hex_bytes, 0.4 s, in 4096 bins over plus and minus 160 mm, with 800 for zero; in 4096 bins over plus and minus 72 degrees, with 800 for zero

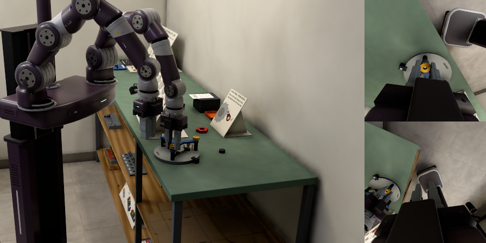R -93 562 1424, 0 100 0, -65 0 -76, 21. L -9 680 1614, 0 100 -1, -87 0 49, 25. Base. Camera 756, 1 34 94, 100 -4 0

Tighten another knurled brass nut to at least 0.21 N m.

800800800800800800C6B7FF7FA8018027F9D36D61800800800
